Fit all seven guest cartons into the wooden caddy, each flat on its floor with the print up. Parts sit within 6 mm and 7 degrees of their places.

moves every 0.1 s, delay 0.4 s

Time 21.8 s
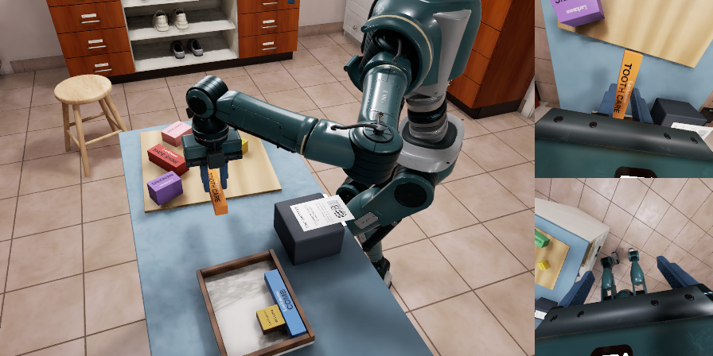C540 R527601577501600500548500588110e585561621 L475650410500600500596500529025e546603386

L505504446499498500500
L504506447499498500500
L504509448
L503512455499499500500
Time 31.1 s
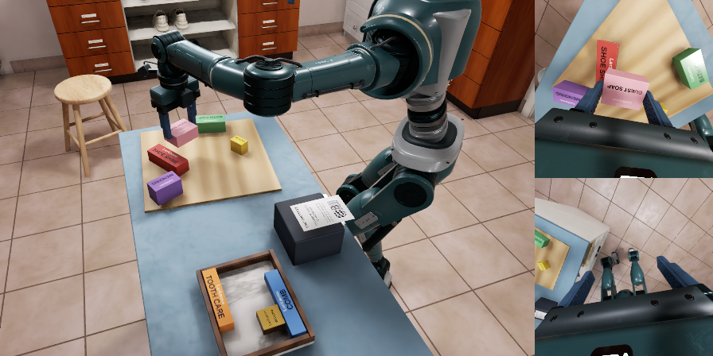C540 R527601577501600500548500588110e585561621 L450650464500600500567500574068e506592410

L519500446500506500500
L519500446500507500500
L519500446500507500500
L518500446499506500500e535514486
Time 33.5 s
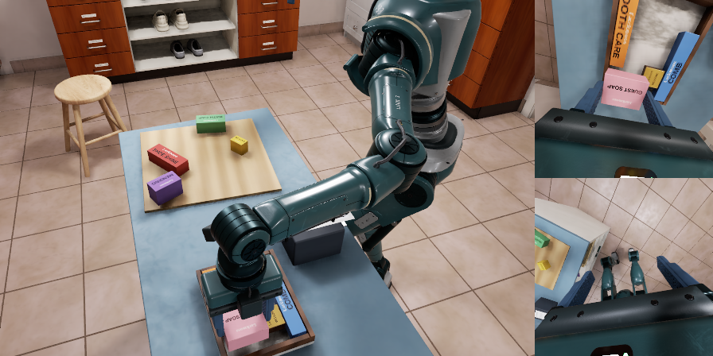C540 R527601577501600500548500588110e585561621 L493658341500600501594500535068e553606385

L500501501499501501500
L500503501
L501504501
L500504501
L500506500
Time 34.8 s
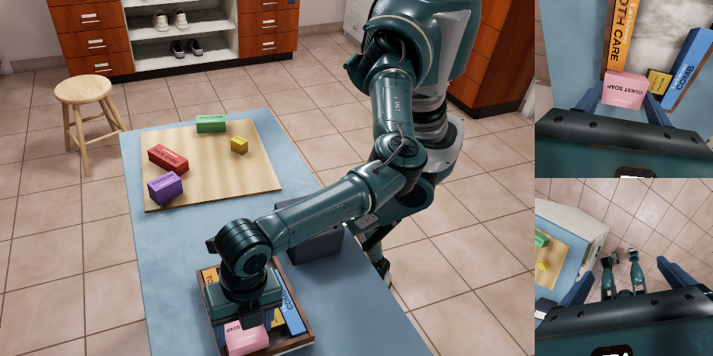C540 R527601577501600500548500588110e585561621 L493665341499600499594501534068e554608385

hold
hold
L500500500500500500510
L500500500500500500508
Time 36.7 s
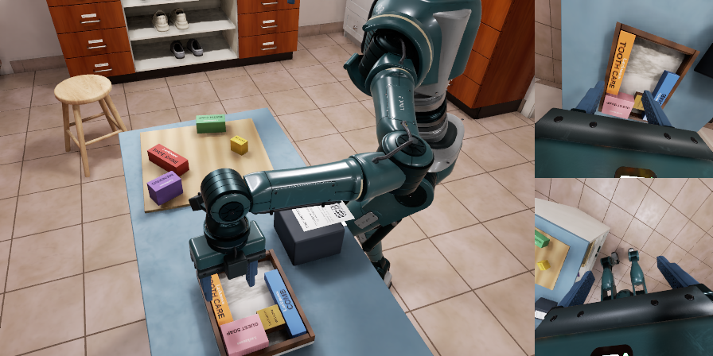C540 R527601577501600500548500588110e585561621 L484655362499600499591501542066e555607385

L478500551501493500500e479497504
L478500550500493500500e476494505
L478500550500493500500e472493507
L478500550501493500500
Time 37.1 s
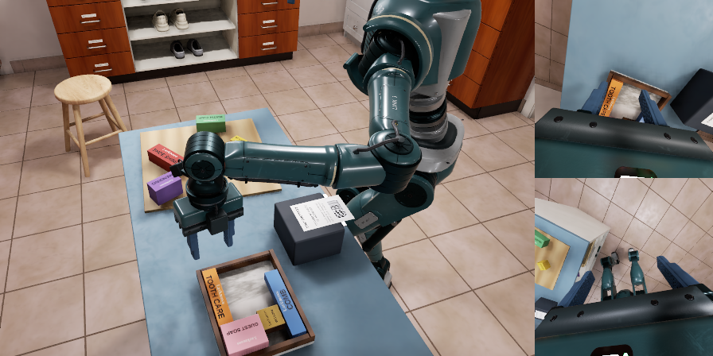C540 R527601577501600500548500588110e585561621 L474654383499600500586501551056e549607386

L478499550501493500500
L478500551501493500500
L478500551501493500500
L478500550500493500500
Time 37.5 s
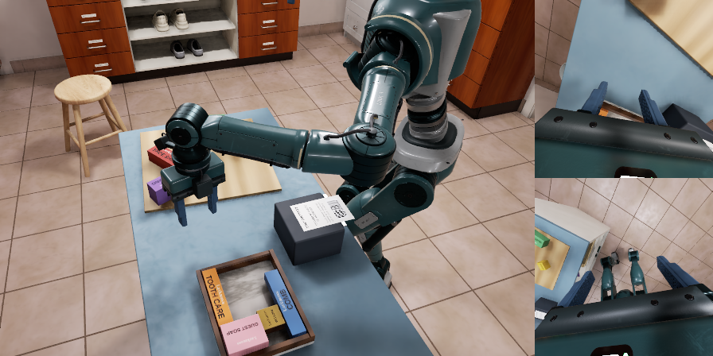C540 R527601577501600500548500588110e585561621 L466654402499600499581501558056e541605388

L478500550500493500500
L478501550501493500500
L478502550501494500500
L477503550500494500500
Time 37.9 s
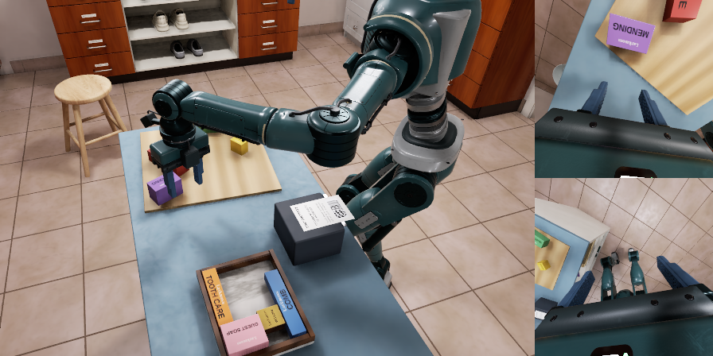C540 R527601577501600500548500588110e585561621 L455654426500600500574501568056e524598395

L478505549500494501500e468490534
L481507544501495501500
L484508535501497501500
L489511523500498500500
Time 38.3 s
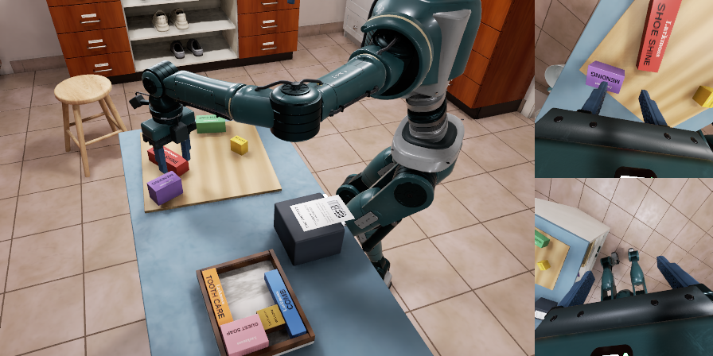C540 R527601577501600500548500588110e585561621 L446655447500600500567500574056e509594407

L494512512
L498508504
hold
hold
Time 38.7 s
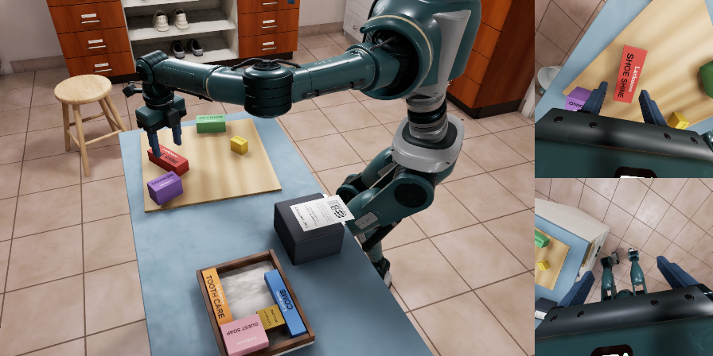C540 R527601577501600500548500588110e585561621 L439659462500600500563500578056e500592419

hold
L500503500
L500508500
L500512500
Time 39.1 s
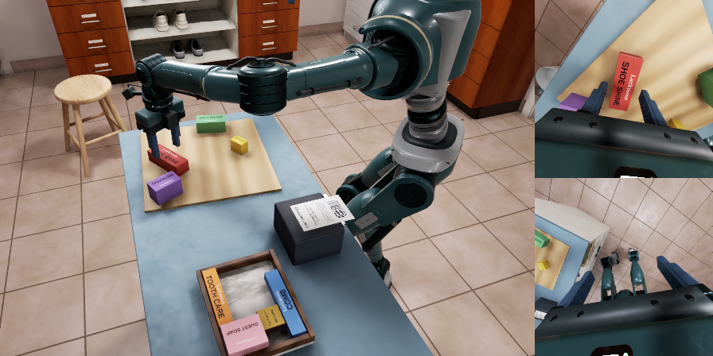C540 R527601577501600500548500588110e585561621 L439661463500600500562500578056e499592421

L499513500500500500493
L500511500
L500508500
hold
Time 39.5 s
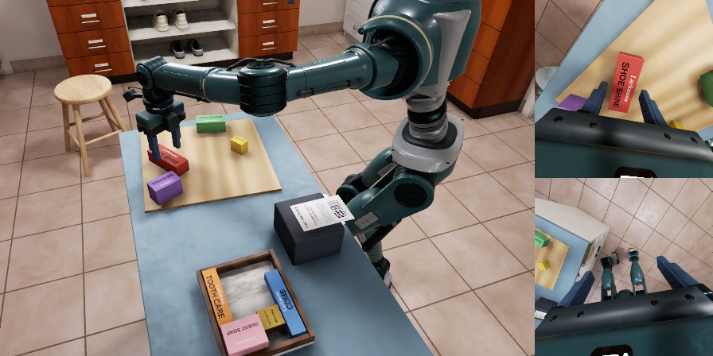C540 R527601577501600500548500588110e585561621 L439664463500600500562500578056e499593421

hold
hold
L500500500500500500486
hold
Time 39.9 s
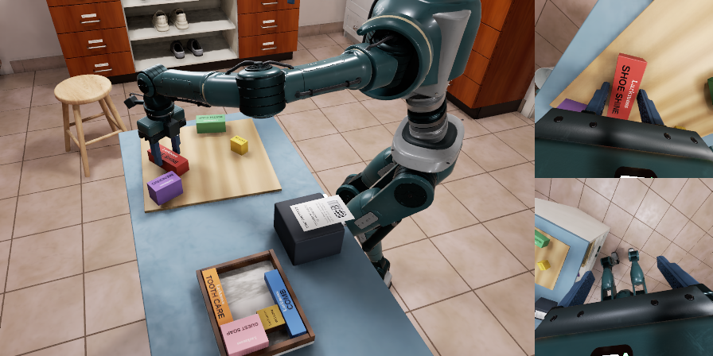C540 R527601577501600500548500588110e585561621 L438667463500600500562500578049e498594421

hold
hold
hold
L500500500500500500494
hold
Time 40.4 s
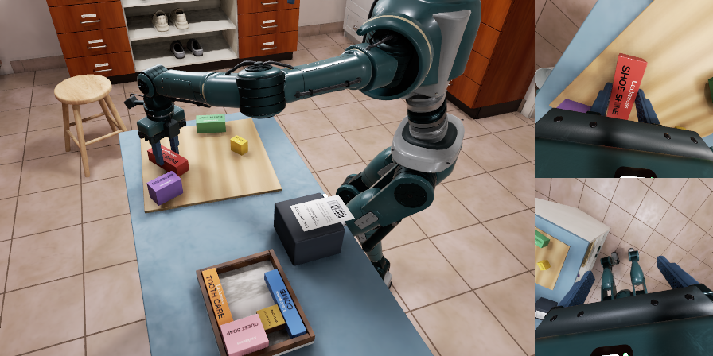C540 R527601577501600500548500588110e585561621 L438667463500600500562500578040e498594421

hold
L500492500
L501482499500499500500
L505470492500495500500
L511465482500491500500
L519470470500488500500
L524480461500487500500
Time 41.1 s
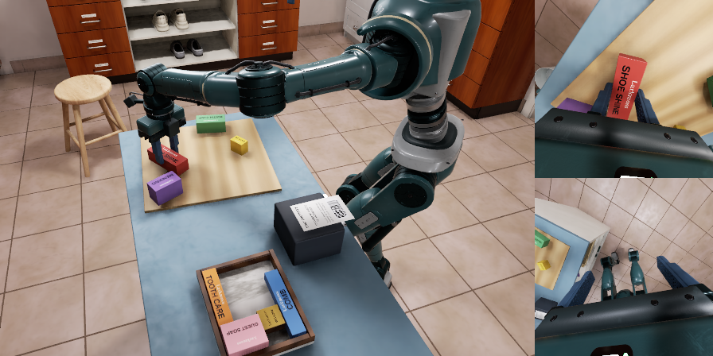C540 R527601577501600500548500588110e585561621 L439664463500600500562500578039e499593421

L527488457500486499500
L528492456500486499500
L528495456500485499500
L528497455500484500500
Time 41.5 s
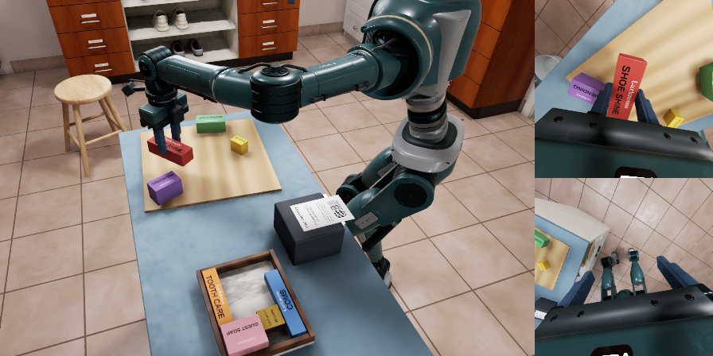C540 R527601577501600500548500588110e585561621 L446652452499600500549501587039e508592409

L528499455500484500500
L528500455500484500500
L528500455500484499500e538518484
L528501455500484499500e537519487
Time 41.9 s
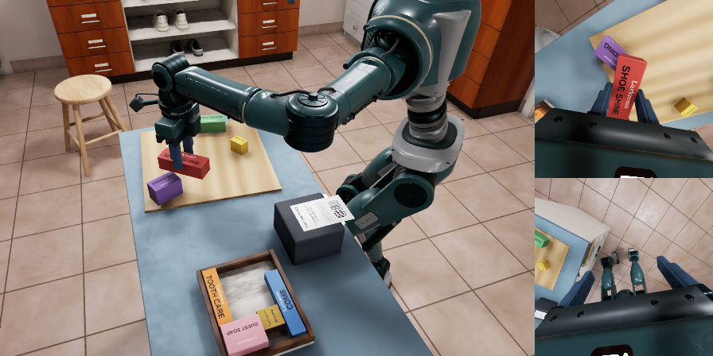C540 R527601577501600500548500588110e585561621 L456649435500600500531500595039e519596399

L528501456500484499500e536518490
L528501455499485500500e535514492
L528502455500485500500e536507493
L528504455500485499500e534504495
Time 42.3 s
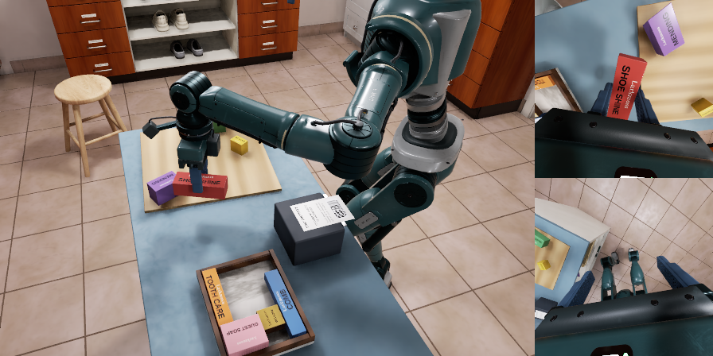C540 R527601577501600500548500588110e585561621 L469649414499600501505500600039e539605388

L528505455500486499500e533499496
L527507457500488500500e531495497
L523510462499490500500
L518513470499492500500
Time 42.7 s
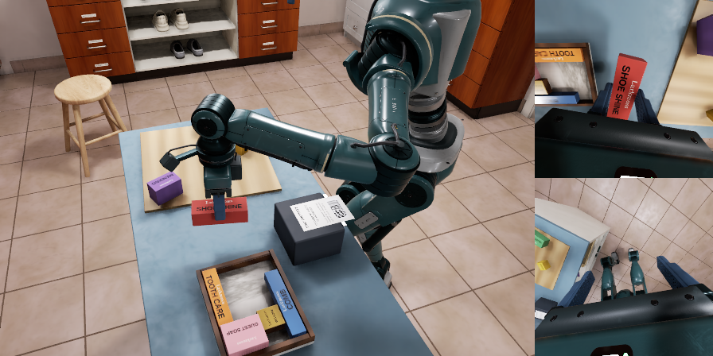C540 R527601577501600500548500588110e585561621 L481650395500600500483500598039e555609385

L511515482500495500500
L506513491500497500500
L502507498
L500503500
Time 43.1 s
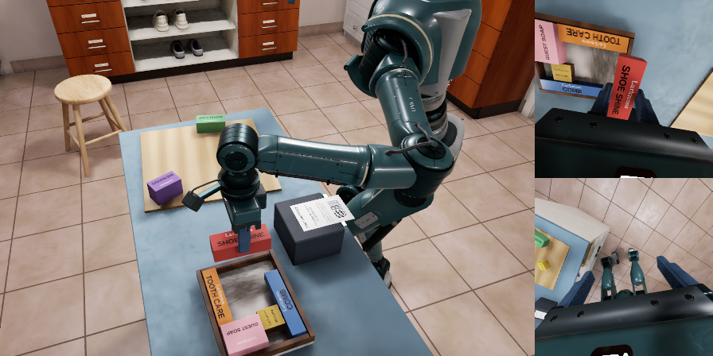C540 R527601577501600500548500588110e585561621 L491654379500600500468500595039e565608385

hold
hold
L500501499
L499503499
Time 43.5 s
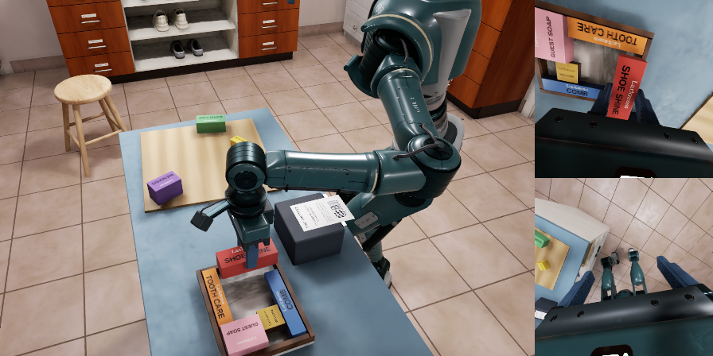C540 R527601577501600500548500588110e585561621 L493658377500600500465500594039e567608385

L499505499499500500500
L500505500
L500506500
L500508500
L500511500
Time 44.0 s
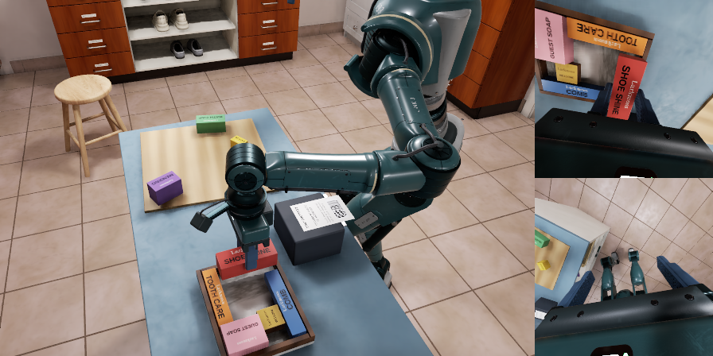C540 R527601577501600500548500588110e585561621 L492659376500600500465500594039e567608385

L500512500e501506501
L500510500e500506501
L500506500e499502500
L500504500500500500492
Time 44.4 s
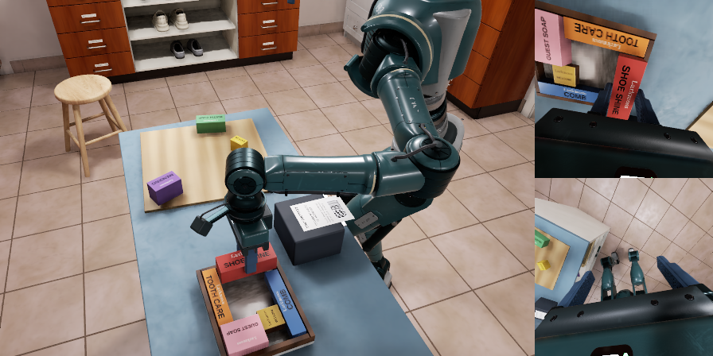C540 R527601577501600500548500588110e585561621 L492662376500600499465501594039e567608385

L500502500
L500501500
hold
hold
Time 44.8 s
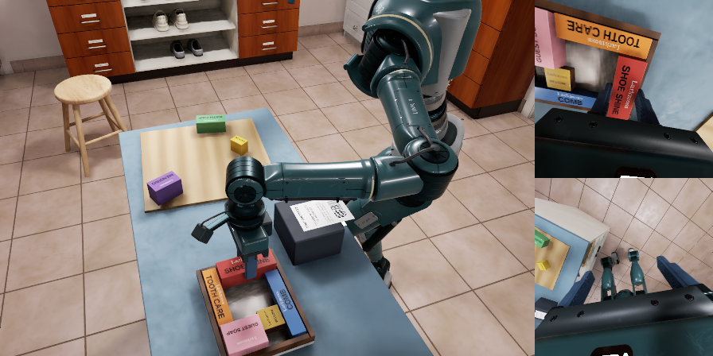C540 R527601577501600500548500588110e585561621 L493666376500600499465501594039e567610385

hold
hold
L500500500500500500510
L500500500500500500509
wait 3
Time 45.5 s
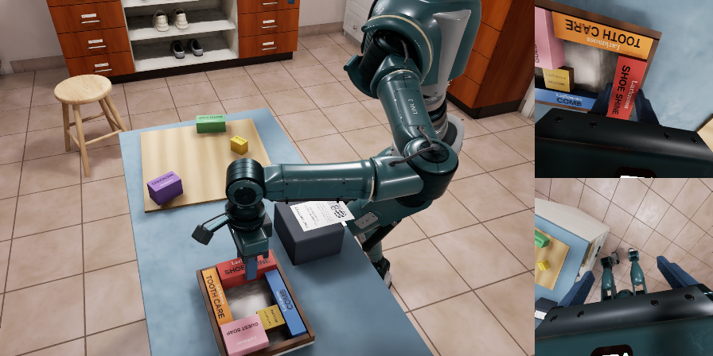C540 R527601577501600500548500588110e585561621 L493666376500600499465501594039e567610385

hold
L500491500
L500482502
L497477514500501500500
L493477529500502500500
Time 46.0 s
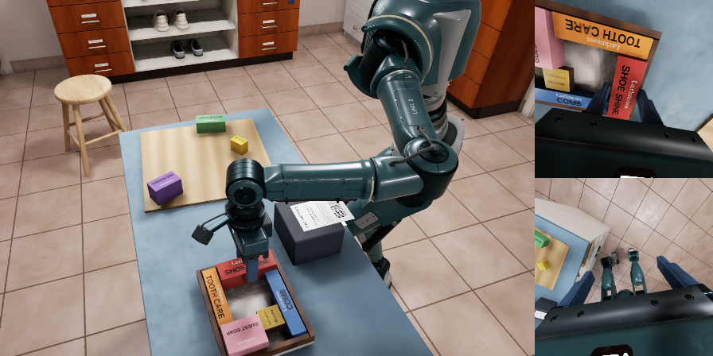C540 R527601577501600500548500588110e585561621 L493666376500600499465501594048e567610385

L490483542500502499500e487500500
L488490550500502499503
L488495553501503500500
L488497554501503500500
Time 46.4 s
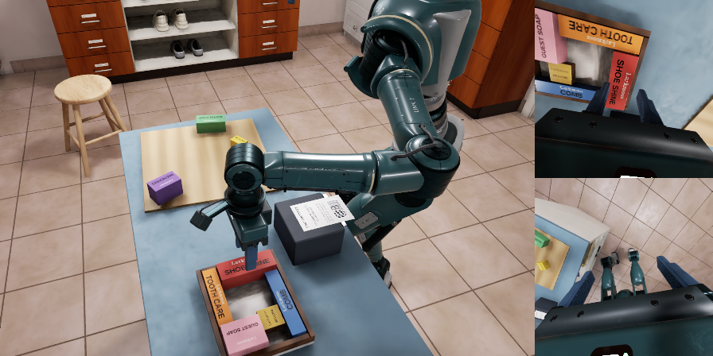C540 R527601577501600500548500588110e585561621 L491658382500600499467501594048e566608384

L488498554501503500500e473496502
L488499553500503500503e471497503
L488500553501503500500e468495505
L488500554501503500500
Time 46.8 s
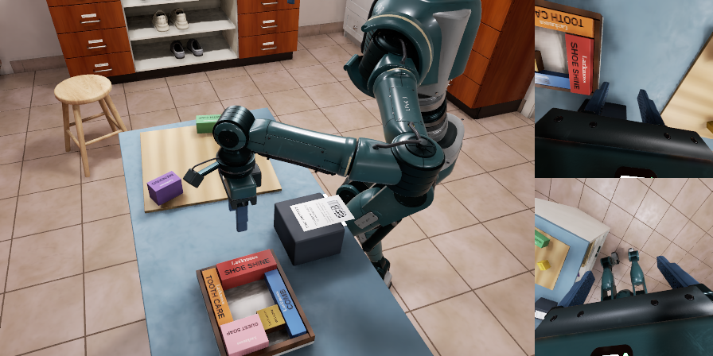C540 R527601577501600500548500588110e585561621 L487655401500600499470501595051e561607385

L487500554501503500500
L487500553500503500500
L488500553500503500500
L488500553501503500503
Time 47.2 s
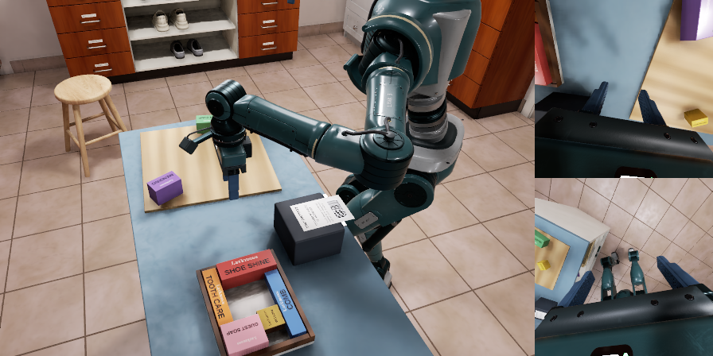C540 R527601577501600500548500588110e585561621 L481654426500600499474501597054e544604387

L488500553501503500500
L488500553501503500500
L487499553500503500500
L487500553500503500500e462486535
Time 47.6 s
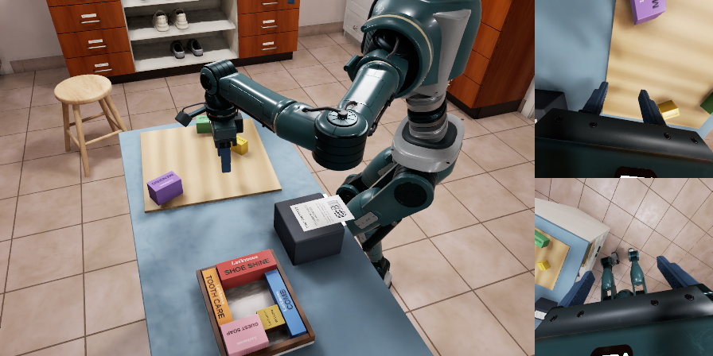C540 R527601577501600500548500588110e585561621 L475654449500600499479501598057e526598394

L487501553501503501500
L487501553501503501500
L488503553500503500500
L488504552500503500500
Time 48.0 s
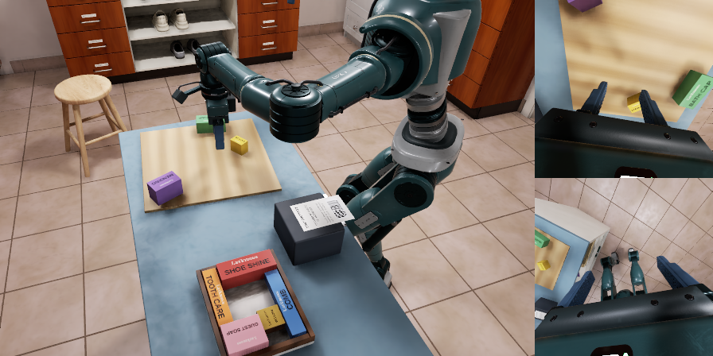C540 R527601577501600500548500588110e585561621 L470655471501600499483501599057e509593408

L489506546
L491508538501501501500
L494510525501501501500
L497511513
